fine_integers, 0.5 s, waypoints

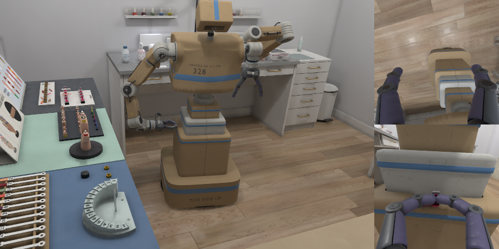R 14 -165 505, -7 100 -5, 100 7 0, 0, tips 0 -9 130, 0 6 131. L 385 136 846, 0 0 -100, 0 -100 0, 126, tips 0 75 146, 0 -74 147. Base. Camera 1880 -472 1412, -89 18 -43, 17 98 5
1356,-16501,50461,-11949,-12822,-11352,0,0,-925,12996,0,621,13053,38517,13576,84648,-31368,18,8,12610,0,7456,14602,0,-7402,14656,0,0,0

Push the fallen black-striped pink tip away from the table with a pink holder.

-1183,-16713,51832,-13038,-12097,-12353,0,0,-805,12934,0,260,12837,38513,13576,84657,-31372,18,5,12610,0,7456,14602,0,-7402,14656,3,-1,0
